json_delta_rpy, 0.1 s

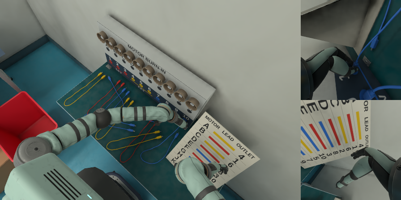R 459 -298 285, -10 -56 -82, 98 -18 0, 81, tips 13 -10 103, 18 89 104, 3 90 105. L 655 -47 68, 57 3 -82, -5 100 1, 1, tips 16 -29 104, 14 -48 105, 6 -38 52. Base. Camera 225 -132 1075, 36 27 -89, 66 -75 4

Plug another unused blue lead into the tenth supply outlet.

{"left": {"position": {"x": 1.5, "y": 0.4, "z": 0.0}, "grip": 0.00}}
